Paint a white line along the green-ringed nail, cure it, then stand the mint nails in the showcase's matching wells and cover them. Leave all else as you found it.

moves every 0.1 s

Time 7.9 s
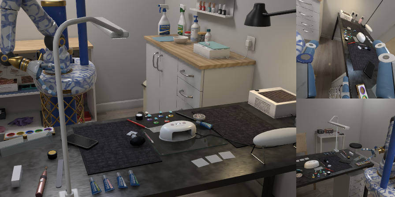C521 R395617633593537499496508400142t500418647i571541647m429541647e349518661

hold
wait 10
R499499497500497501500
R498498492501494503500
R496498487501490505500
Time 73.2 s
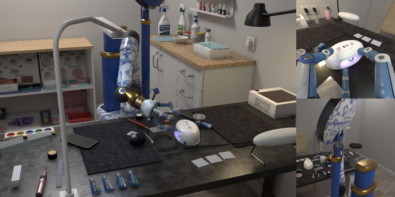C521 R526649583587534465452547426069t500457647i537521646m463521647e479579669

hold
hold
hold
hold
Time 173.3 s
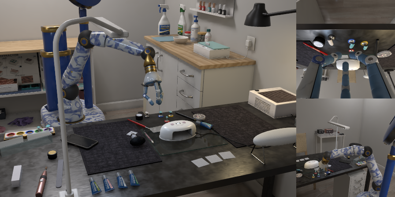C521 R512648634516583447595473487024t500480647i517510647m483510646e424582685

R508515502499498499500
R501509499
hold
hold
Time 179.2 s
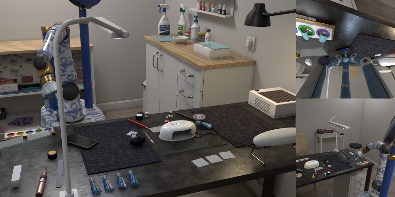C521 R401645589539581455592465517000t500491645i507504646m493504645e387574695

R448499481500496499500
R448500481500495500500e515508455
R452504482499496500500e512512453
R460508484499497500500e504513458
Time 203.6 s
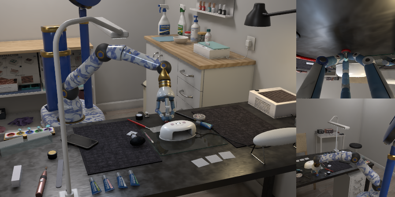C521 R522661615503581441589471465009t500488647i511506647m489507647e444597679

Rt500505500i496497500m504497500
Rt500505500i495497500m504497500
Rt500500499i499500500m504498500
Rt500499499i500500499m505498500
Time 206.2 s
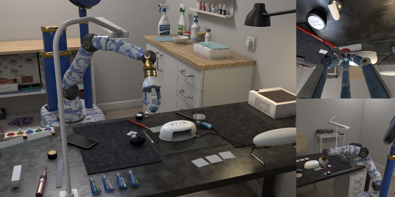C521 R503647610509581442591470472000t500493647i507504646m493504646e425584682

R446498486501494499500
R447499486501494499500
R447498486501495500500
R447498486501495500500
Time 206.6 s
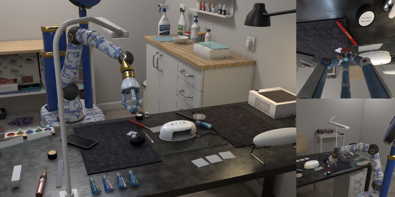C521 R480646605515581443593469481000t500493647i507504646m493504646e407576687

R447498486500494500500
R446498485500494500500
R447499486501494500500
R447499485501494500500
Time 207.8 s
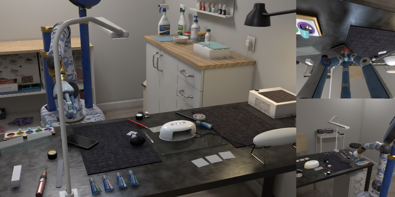C521 R411645588532581451594467506000t500493647i507504646m493504646e387573696

R447499486500494500500
R447499486500494500500
R447499485500494500500
R447500485500494500500e507508461
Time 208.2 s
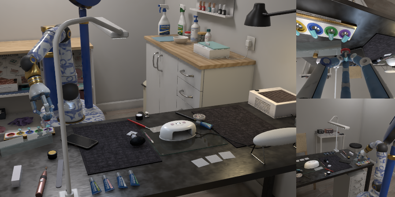C521 R388645582536581454593466515000t500493647i507504646m493504646e389575686

R447500485500494500500
R448499485500494500500
R447500486500494500500
R452505487500494500500
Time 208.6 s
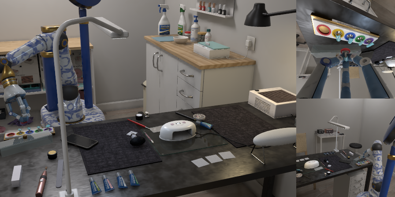C521 R366644576541581459591466523000t500493647i507504646m493504646e388581667

R459509489500496499500
R475512493500498499500
R490513497
R499508499
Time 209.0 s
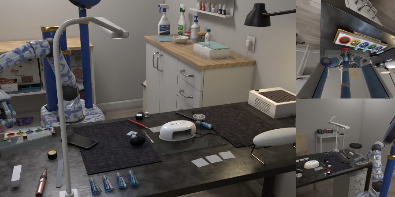C521 R354649573544581461590465527000t500493647i507504646m493504646e382587656

hold
R500500501
hold
hold
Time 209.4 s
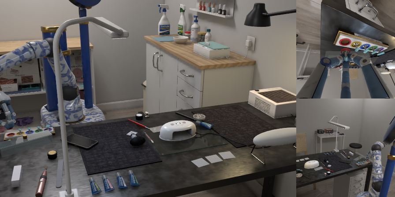C521 R354650573543581461590465527000t500493647i507504646m493504646e382586656

hold
R501501500501500501500
R501502499502500502500
R502503499503500504500
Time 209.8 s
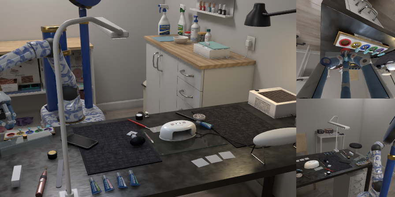C521 R354651573541583462591467526000t500493647i507504646m493504646e383587656

R502504499505500505500
R502508499504500504500
R501511499502500503500
R500510500
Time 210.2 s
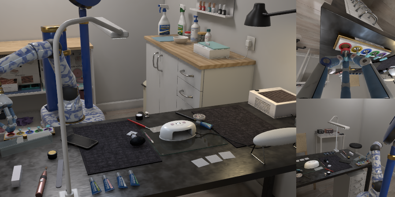C521 R355654573537587466592470525000t500493647i507504646m493504646e384587655

R500508500
R500505500
hold
hold
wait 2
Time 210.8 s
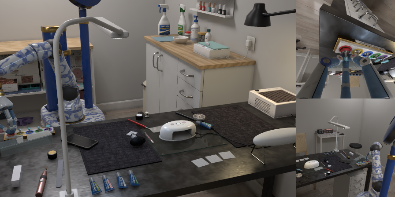C521 R355656573537587466592470525000t500493647i507504646m493504646e384588654

R500502500
R499504500
R499505501
R500504501
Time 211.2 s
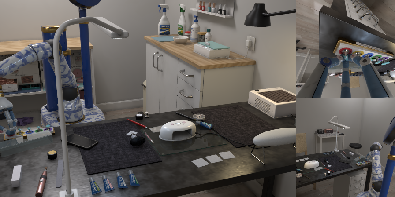C521 R354658573537587466592470525000t500493647i507504646m493504646e384588654

Rt500500499i499499499m501499499
R500501500501500500500t500494500i504502500m495502500
Rt500490500i508505500m492504500
Rt500490500i508505500m492504500
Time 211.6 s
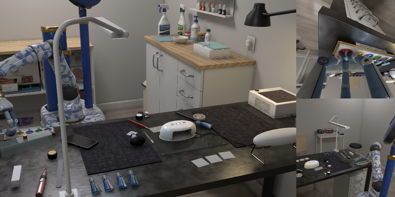C521 R354658573537587467592470524009t500488646i511507646m489507646e384588654

Rt500490500
Rt500491501
Rt500492502
Rt500493503i502501501
Rt500494502i501500500m501500499
Rt500498501i497498499m504498498
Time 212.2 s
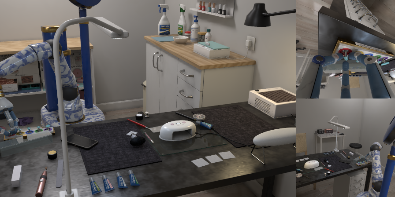C521 R354658573537587467592470524017t500484645i515508646m485509646e384588654

Rt500499501
hold
R500500500
R500498499i501500500m499500500
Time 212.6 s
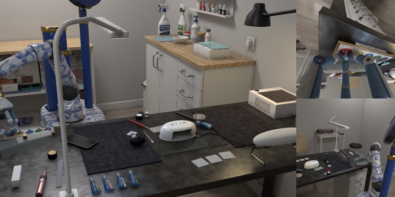C521 R354658573537587467592470524012t500484645i512507645m488507645e384588654

R501495499t500496502i503502501m496502502
R501492498i505503501m495503502
R501489499m495503502e503500500
R500482500i503502501
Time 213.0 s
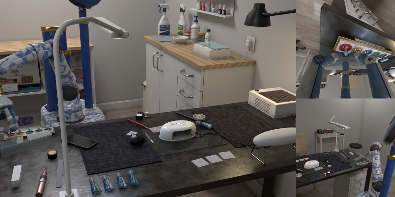C521 R355654573537587467592470524022t500481646i516509646m484509646e385588654

R501476500t500497500i503502500m497502500
R505475496503501504500t500494500i505503500m495503500
R513479491508502508500
R520488487511503510500
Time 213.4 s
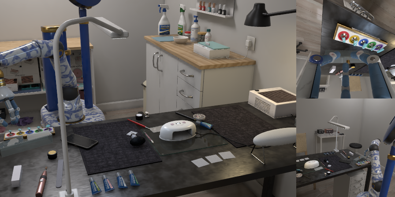C521 R358644571529592473595476520032t500475646i520512646m479512647e387588654

R522496485512504512500
R523498483512503513500
R523499484512503513500
R521500485512503512500
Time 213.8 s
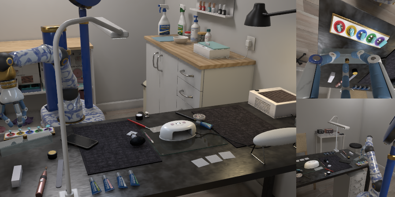C521 R367644564510599490599491512034t500475646i521512646m478513647e393595645

R519500487511503510500
R513500490508502507500
R508500494504501504500
R504500498502501502500
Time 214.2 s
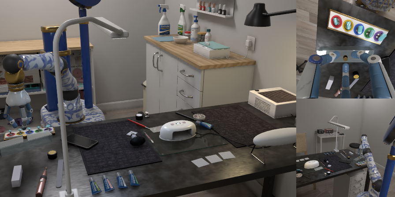C521 R372643561500600499600500508034t500475646i521512646m478513647e394604636

hold
hold
hold
hold
R500500503499501499500
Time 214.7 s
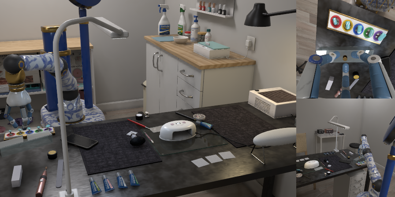C521 R372644561500600500600500508034t500475646i521512646m478513647e394605635

R501500506498503499500
R503500513496506498500
R505500519494509497500e521472531
R506499525493511497500
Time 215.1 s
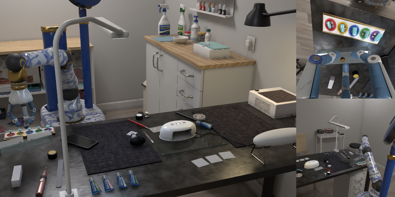C521 R373644566503600494600497500034t500475646i521512646m478513647e400596644

R506500527493512497500
R505500526493512497500
R505501522494510497500
R504501516496507498500
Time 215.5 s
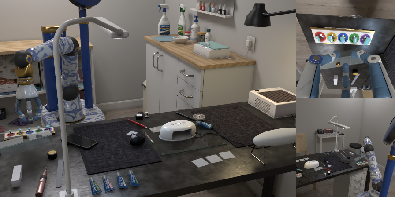C521 R376645576506598482598491484034t500475646i521512646m478513647e404585662

R502500510498505499500
R501500505
hold
hold
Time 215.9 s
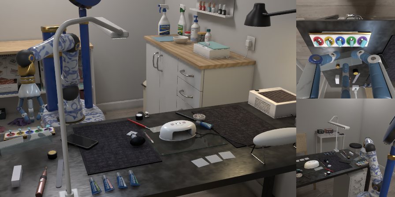C521 R376645579506598480597490479034t500475646i521512646m478513647e404582666

hold
hold
R499500497501498500500
R499499493502497501500
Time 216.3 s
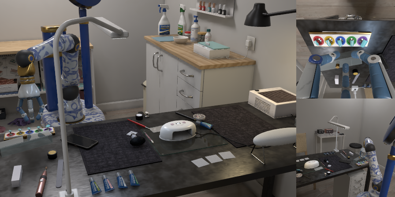C521 R376645578506598481598490481034t500475646i521512646m478513647e404583665

R497499486503494502500
R496499480505491503500
R494499475507489503500
R494499473508488503500
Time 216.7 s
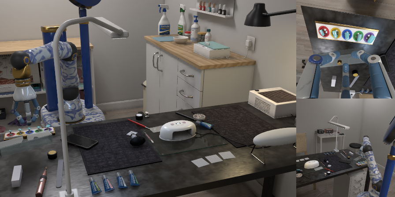C521 R374644569503600491600496494034t500475646i521512646m478513647e403590652

R494500475507488503500
R495500478506489503500
R496499485504492502500
R497500491502496501500
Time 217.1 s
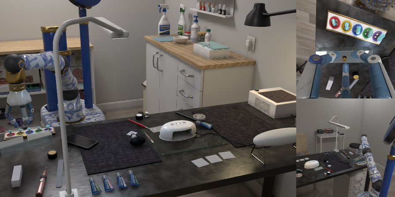C521 R372644562500600500600500507034t500475646i521512646m478513647e396603637

R499500496501498500500
hold
hold
hold
hold
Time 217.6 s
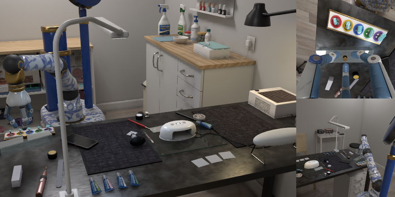C521 R372644561500600500600500508034t500475646i521512646m478513647e394605635

R502502496
R505505492
R506509489
R507511488
